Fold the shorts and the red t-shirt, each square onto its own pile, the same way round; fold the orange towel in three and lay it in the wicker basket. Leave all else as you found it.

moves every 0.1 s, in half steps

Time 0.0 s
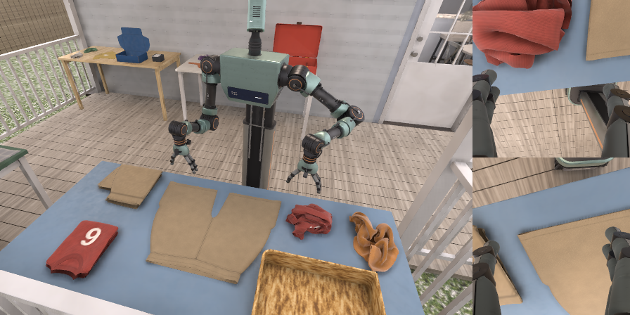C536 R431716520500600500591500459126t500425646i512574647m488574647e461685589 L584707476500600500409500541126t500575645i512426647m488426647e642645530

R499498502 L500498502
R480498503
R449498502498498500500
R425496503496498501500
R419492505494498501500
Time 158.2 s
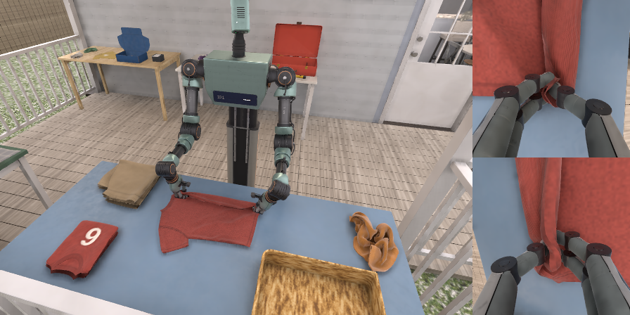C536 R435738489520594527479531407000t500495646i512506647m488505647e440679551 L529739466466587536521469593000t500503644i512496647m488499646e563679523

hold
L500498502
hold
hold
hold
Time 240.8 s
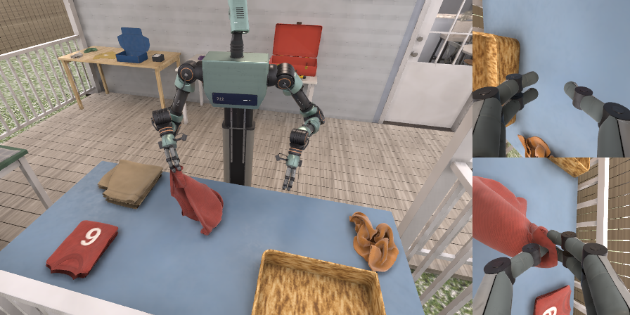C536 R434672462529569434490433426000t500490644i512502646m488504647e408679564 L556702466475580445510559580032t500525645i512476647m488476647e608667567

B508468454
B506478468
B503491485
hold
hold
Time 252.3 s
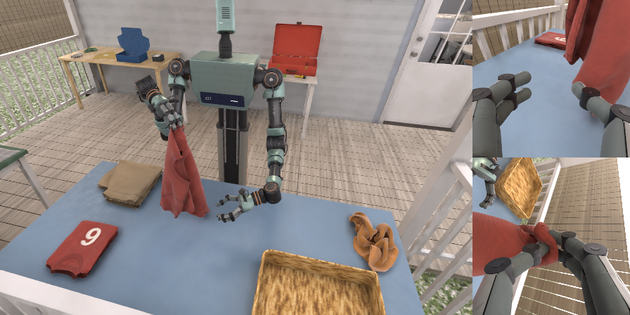C536 R447617454561537429518407468000t500490644i512502646m488504647e421667528 L485706433406528483482500598049t500534645i512468647m488467647e553680522

L465478506501522487500t500487498i500510498m500510498
L466484506501522487500t500497500i500503500m500503500
L465484506501522487500t500488497i500510498m500510498
L463488507502520489500t500504501i500497501m500498501
L461490507500516492500
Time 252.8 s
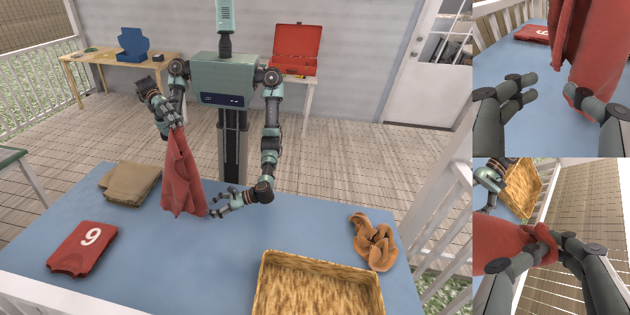C536 R447617454561537429518407468000t500490644i512502646m488504647e421667528 L476703435407538501501500600034t500525644i512475646m488475646e545676513

L459494508499512494500i500495501
L459496508499508496500
L461498507499508496500
L461502509
L461504507
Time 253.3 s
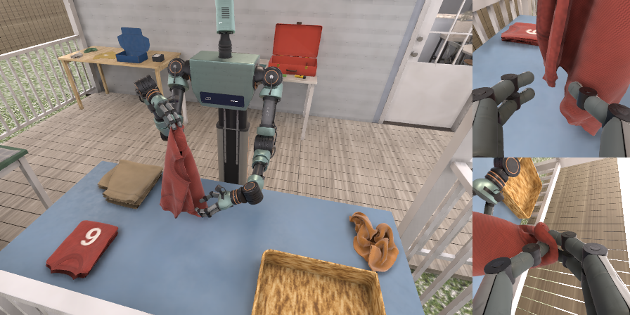C536 R447617454561537429518407468000t500490644i512502646m488504647e421667528 L465703436409541507508500600042t500530645i512471646m488472647e537673510

L461506507
L463508507
L477504506
L491500504
hold
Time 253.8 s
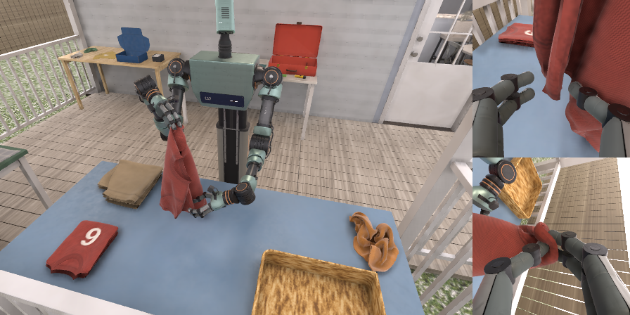C536 R447617454561537429518407468000t500490644i512502646m488504647e421667528 L458705437409541507507500600042t500530645i512471646m488472647e532673510

hold
hold
hold
L502498501
hold
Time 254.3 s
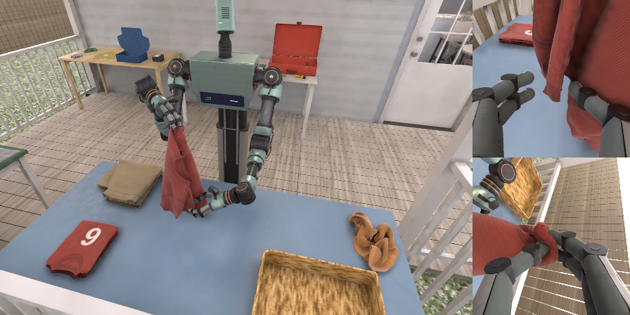C536 R447617454561537429518407468000t500490644i512502646m488504647e421667528 L459705437409541507507500600042t500530645i512471646m488472647e532673510

hold
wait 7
L499498502
L493500504
L485500506
L479500507
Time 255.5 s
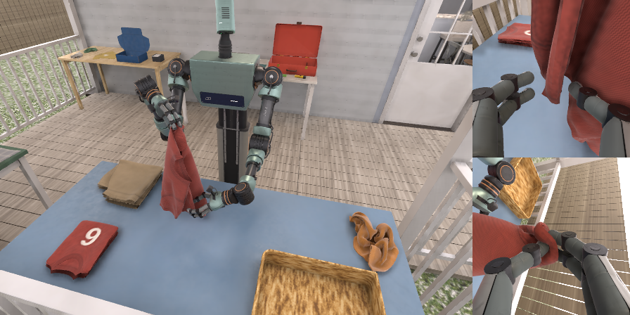C536 R447617454561537429518407468000t500490644i512502646m488504647e421667528 L457705437409541507507500600042t500530645i512471646m488472647e531673510

L480500509
L487500507
hold
hold
hold
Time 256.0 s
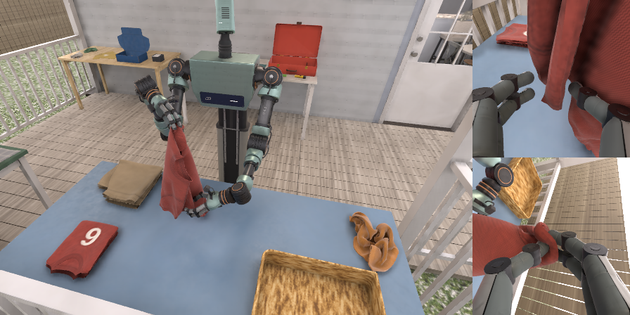C536 R447617454561537429518407468000t500490644i512502646m488504647e421667528 L454705438409541507507500600042t500530645i512471646m488472647e529673511

Lm500501500
Lt500496500i500505500m500505500
hold
Lt500496500m500505500
Lt500496500i500505500m500505500
Lt500496500i500505500m500505500
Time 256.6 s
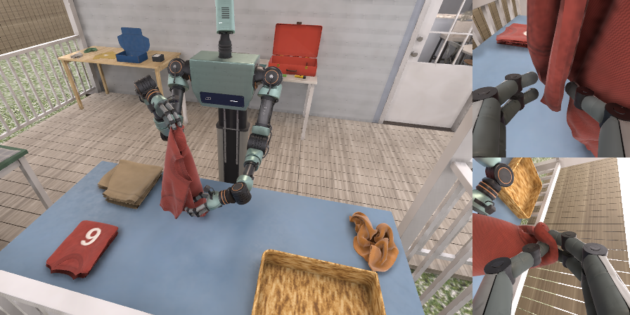C536 R447617454561537429518407468000t500490644i512502646m488504647e421667528 L454705438409541507507500600032t500526645i512476646m488477647e529673511

Lt500496500m500505500
Lt500496500i500505500m500505500
Lt500496500i500504500m500505500
Lt500496500i500504500m500505500
Lt500496500i500505500m500505500
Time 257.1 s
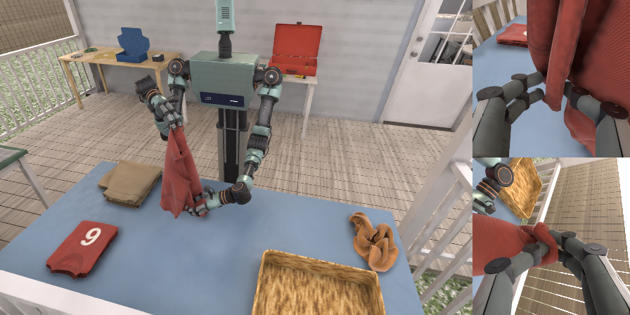C536 R447617454561537429518407468000t500490644i512502646m488504647e421667528 L454705438409541507507500600019t500520645i512483646m488484647e529673511

Lt500496500m500505500
Lt500496500i500505500m500505500
Lt500496500i500505500m500506500
Lt500496500i500505500m500506500
Lt500496500i500505500m500506500
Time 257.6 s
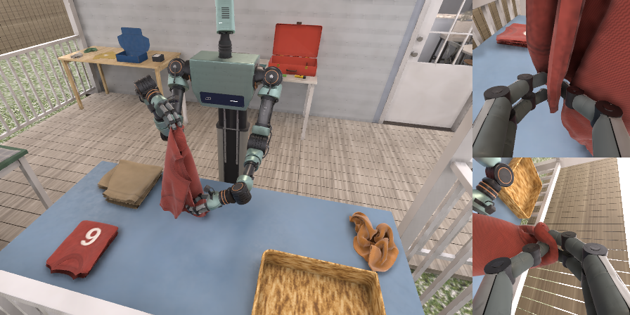C536 R447617454561537429518407468000t500490644i512502646m488504647e421667528 L454705438409541507507500600007t500514645i512489647m488492647e529673511

Lt500496500i500505500m500506499
Lt500496500i500505500m500506499
Lt500496500i500505500m500505500
Lt500495500i500505500
Li500506500
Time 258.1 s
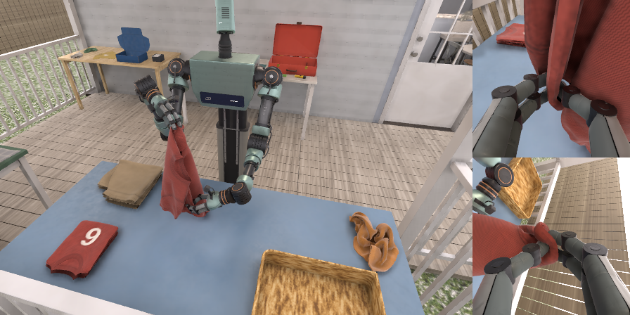C536 R447617454561537429518407468000t500490644i512502646m488504647e421667528 L454705438409541507507500600000t500511646i512495647m488496648e529673511

hold
Lt500485492i500512494m500514493
Lt500473484i500521488m500523487
Lt500465476i500528482m500529481
Li500527483m500528482
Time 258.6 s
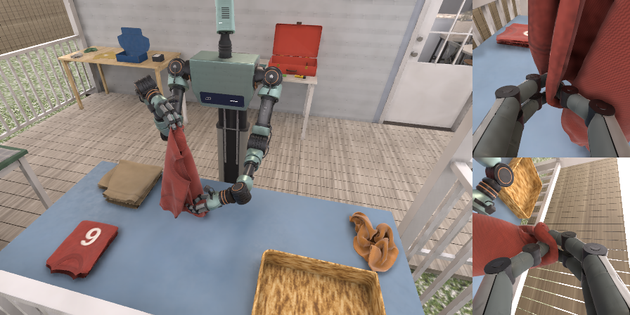C536 R447617454561537429518407468000t500490644i512502646m488504647e421667528 L454705438409541507507500600000t500508645i512497647m488499647e529673511

Lt500467478
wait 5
R497500497502502500500 L518494498489504496500
R492500492502506500500 L534490494478510495500
R491500490502508500500 L541488492474512494500
R491502488501508498500 L541488492472512494500
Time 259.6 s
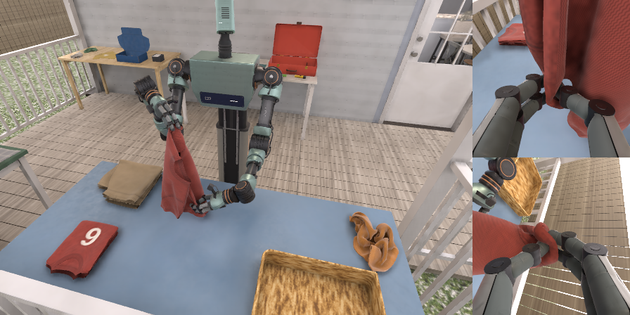C536 R446617452558537428517408466000t500490644i512502646m488504647e421667528 L460704437411544506513512598000t500508645i512497647m488499647e532673510

R491502488503506497500 L543488492471512492500
R489502488503506497500 L544488494473512492500
R489500490502508500500 L544488494473512490500
R489500490502508500500 L542488494473512490500
R491500490501508498500 L544486494473512490500
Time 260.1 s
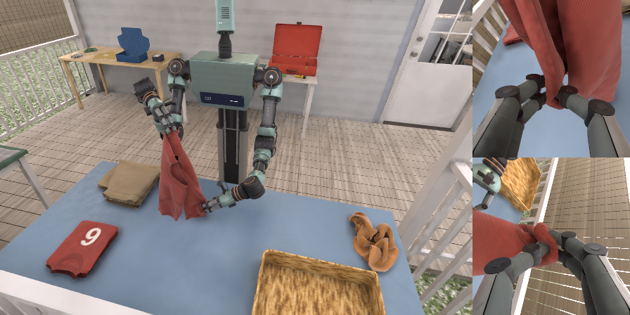C536 R443618448554538425513408462000t500490644i512502646m488504647e421666527 L471702434415553504525534590000t500508645i512497647m488499647e538674510

R489502488501508498500 L542486494475512489500
R489502490502506500500 L539484493474510488500
R489502490502506500500 L537482493474510488500
R489502490504508499500 L538480495474508486500
R489502490503508497500 L535478494476506485500
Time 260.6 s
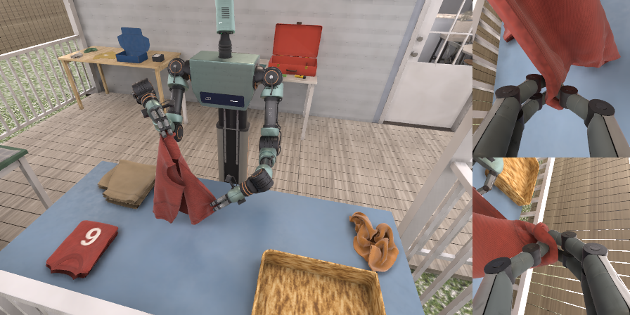C536 R440619445551539423510409460000t500490644i512502646m488504647e421666527 L481699432421561499537549579000t500507645i512497647m488499647e544674511

R489500490501508498500 L529470493474504486500
R488502491502508500500 L523460493474500486500
R488502491502506500500 L518454490474494488500
R488502491501506498500 L516450488477486489500
R488502491501508498500 L517450486481480490500
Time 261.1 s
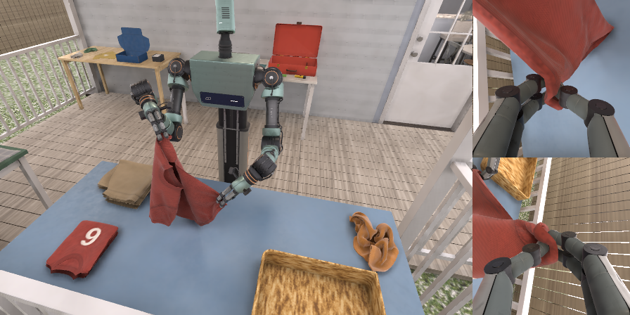C536 R437620441546540421505410457000t500490644i512502646m488504647e420665526 L489688428431569480543562566000t500507645i512497647m488499646e546676513

R489502490502508500500 L517450486484476492500
R490502492502508500500 L520450487485474495500
R489502490502508500500 L522450489485474497500
R488502491502508500500 L524452488487472497500m500526484
R488502491502506500500 L524452490487472497500
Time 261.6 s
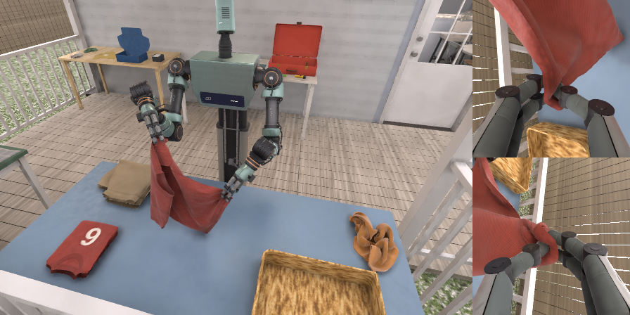C536 R434622438541542419501411455000t500490644i512502646m488504647e421665526 L494676424442568456531569566000t500507645i512497647m488500646e545677516

R488502491501506498500 L526452490485472499500
R488502493501508498500 L528454489485474499500
R488502493502508500500 L533456490485474499500
R488502491502508500500 L535458492485474497500
R488502491502508500500 L538462487486474493500
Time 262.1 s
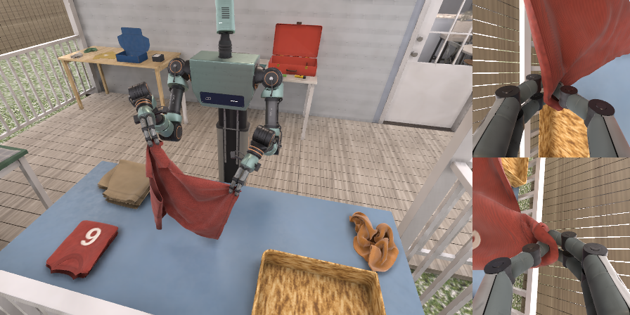C536 R430623435536543417497412453000t500490644i512502646m488504647e420664525 L503664420456562435516577562000t500507645i512497647m488500646e545678518

R488502493502508500500 L537460483485476489500
R486502493502508500500 L530450480485482489500
R486504491502506500500 L520442481486488493500
R486504491502506500500 L512436481486490495500
R488502493500508500500 L510432481487490497500
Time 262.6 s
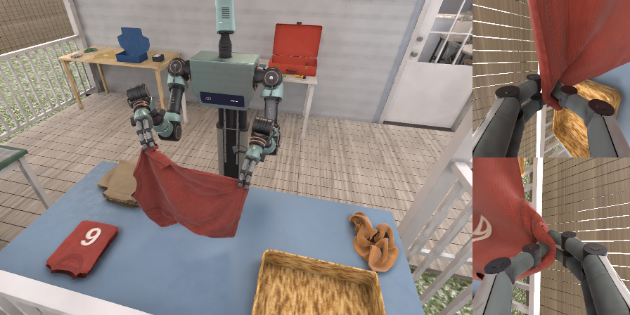C536 R427624432531545416494413451000t500490644i512502646m488504647e420664524 L510651414471556422512583555000t500507645i512497647m488500646e542676513

R488502493500508500500 L507432484489492496500
R488502493501508498500 L507432488489492498500
R486502493502508500500 L507430488487492499500
R486502495502506500500 L508436490489492498500
R493500497500504500500 L505458495494496499500
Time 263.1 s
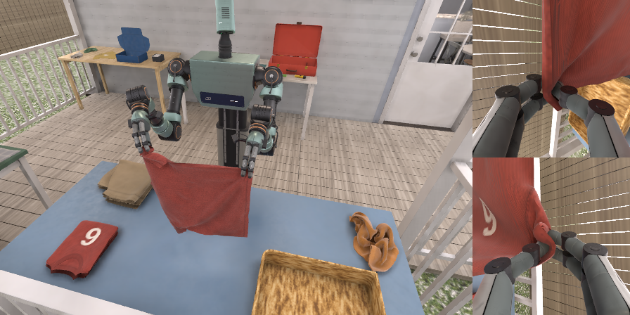C536 R423626429526545415490413451000t500490644i512502647m488504647e420663524 L512634410477548415510588547000t500507645i512497647m488500646e537670505

hold
hold
L501498504
hold
R499498502
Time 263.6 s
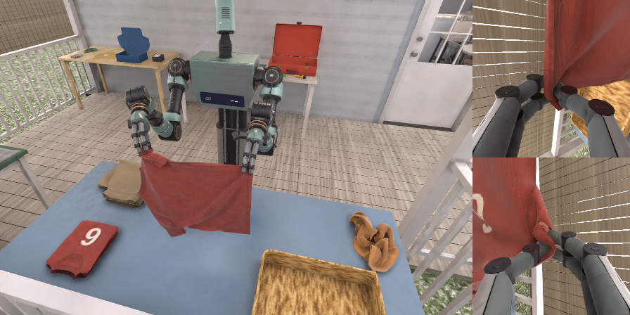C536 R423626429525545414490413451000t500490644i512502647m488504647e420663524 L512632410478547415510588546000t500507645i512497647m488500646e537669504

hold
L499498502
hold
hold
hold
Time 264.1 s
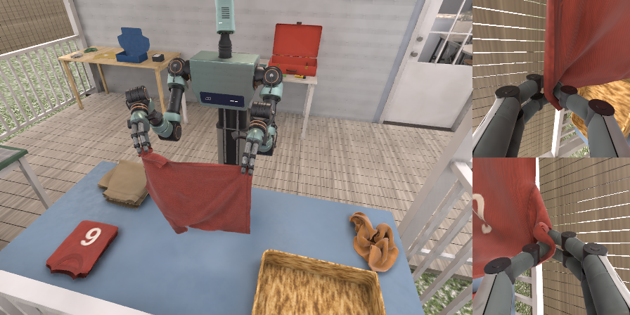C536 R423626429525545414490413451000t500490644i512502647m488504647e420663524 L512632410478547415510588546000t500507645i512497647m488500646e536669504

hold
hold
hold
hold
hold
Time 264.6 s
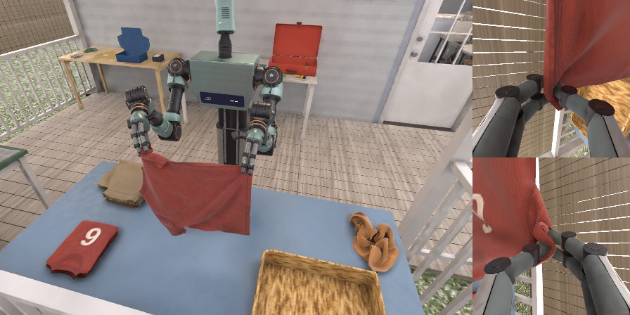C536 R423626429525545414490413451000t500490644i512502647m488504647e420663524 L512632410478547415510588546000t500507645i512497647m488500646e536669504

hold
hold
hold
hold
hold
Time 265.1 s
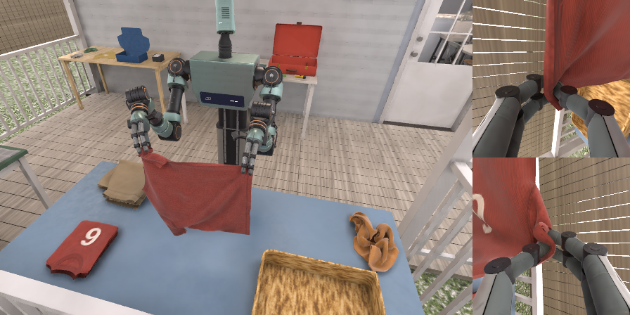C536 R423626429525545414490413451000t500490644i512502647m488504647e420663524 L512632410478547415510588546000t500507645i512497647m488500646e536669504

hold
hold
hold
hold
hold
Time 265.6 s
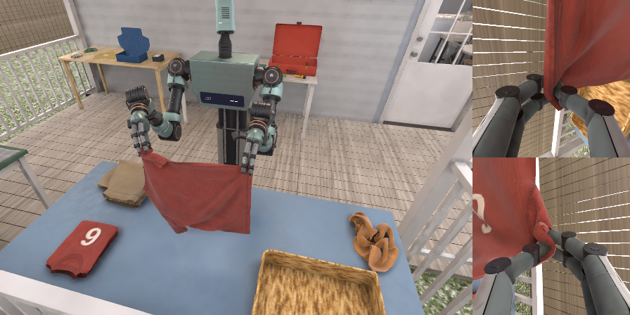C536 R423626429525545414490413451000t500490644i512502647m488504647e420663524 L512632410478547415510588546000t500507645i512497647m488500646e536669504

hold
hold
hold
hold
hold
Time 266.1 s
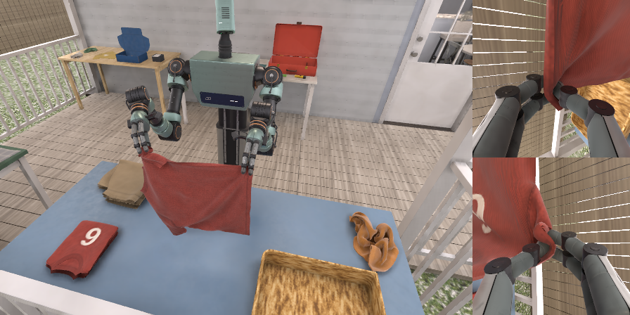C536 R423626429525545414490413451000t500490644i512502647m488504647e420663524 L512632410478547415510588546000t500507645i512497647m488500646e536669504

hold
hold
hold
hold
hold
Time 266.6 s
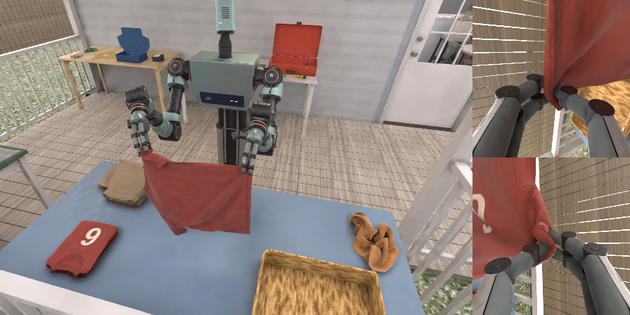C536 R423626429525545414490413451000t500490644i512502647m488504647e420663524 L512632410478547415510588546000t500507645i512497647m488500646e536669504

hold
hold
hold
hold
hold
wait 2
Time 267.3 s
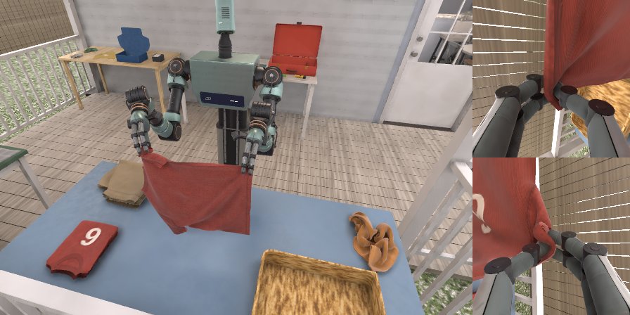C536 R423626429525545414490413451000t500490644i512502647m488504647e420663524 L512632410478547415510588546000t500507645i512497647m488500646e536669504

R493508481502500500500 L495508481
R488520458 L488520460502500500500
R483530446502500500500 L486528448504500499500
R484534448502500500500 L486530450506500499500
R486538456502500500500 L487536456
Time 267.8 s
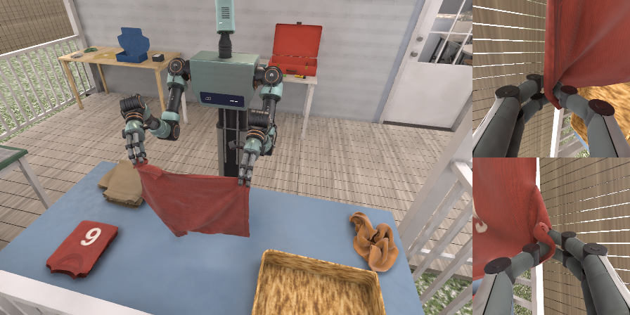C536 R420632418525547415489414450000t500490644i512502647m488504647e418661522 L509638399478550416510587549000t500507645i512497647m488500646e535667501

R488542466502502500500 L490540465503500497500
R492550481504502499500 L493546477505500497500
R497556495506500499500 L495550489506500499500
R501558512506500499500 L499558504506500501500
R503554528504500499500 L505554519506500499500
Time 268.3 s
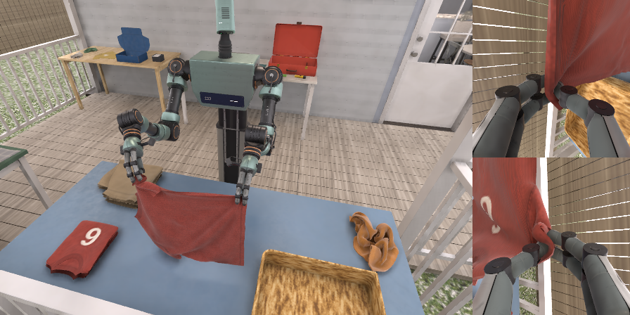C536 R418644413526550417488416446000t500490644i512502647m488504647e418664525 L507649393479554419512584553000t500507645i512497647m488500646e534668503

R505548540504500499500 L508550533
R509542545504500499500 L508546541504500499500
R512542549506500501500 L509544545506500499500
R512540551506500501500 L511540545506500499500
R510538551508500498500 L511540547506500499500
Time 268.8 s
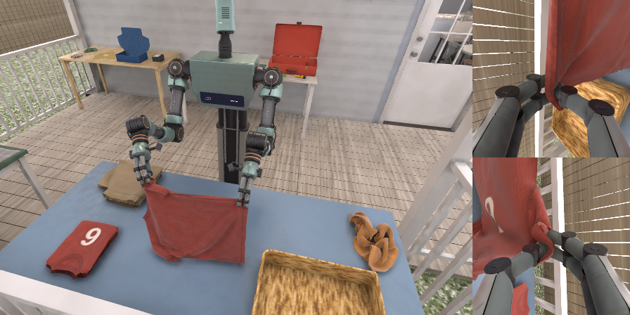C536 R420658425526553419488419443000t500490644i512502647m488504647e420673536 L509664404479558421513581557000t500507645i512497647m488500646e536675513

R510536551508500498500 L512538549508500498500
R510534553508500498500 L510536549508500498500
R513534554506500499500 L510536551506498499500
R513534554506500499500 L512536551506498499500
R511534555506500499500 L512534551508500498500
